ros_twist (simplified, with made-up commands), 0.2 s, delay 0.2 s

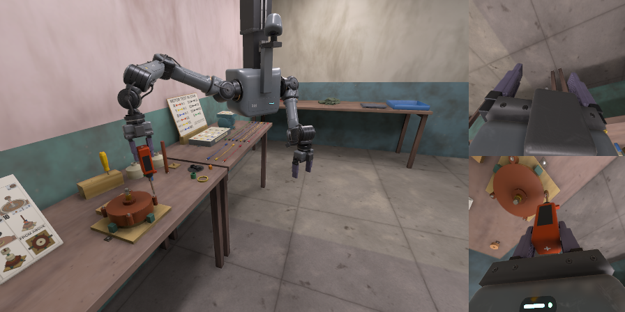R 300 -744 1074, 16 2 -99, -4 100 1, 47. L 461 -42 867, 0 0 -100, 7 -100 0, 94. Base. Camera 1132 -846 1374, -79 48 -38, 53 85 -3

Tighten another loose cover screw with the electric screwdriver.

right_twist: {linear: {x: 0.072, y: -0.097, z: 0.062}, angular: {x: -0.05, y: -0.08, z: 0.06}}
right_gripper: {position: 0.036}
left_twist: {linear: {x: 0.000, y: 0.000, z: 0.000}, angular: {x: 0.00, y: 0.00, z: 0.00}}
left_gripper: {position: 0.094}
cmd_vel: {linear: {x: 0.000, y: 0.000}, angular: {z: 0.00}}
